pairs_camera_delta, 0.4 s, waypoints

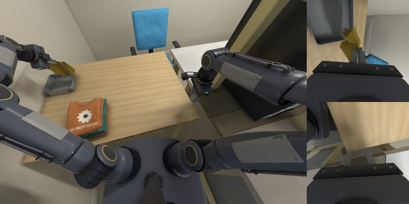R 215 -30 547, 0 53 85, -9 -84 53, 40. L -602 -241 618, -11 -14 98, -14 -98 -16, 3. Base. Head -5 58. Camera 586, 0 -53 -85

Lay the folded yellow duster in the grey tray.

R: position x=+0 y=+0 z=+0 | L: position x=-77 y=+13 z=+9 rotation rx=+1.7 ry=-2.4 rz=-3.2 grip=-3 | base forward=+0 left=+0 turn_left=+0.0
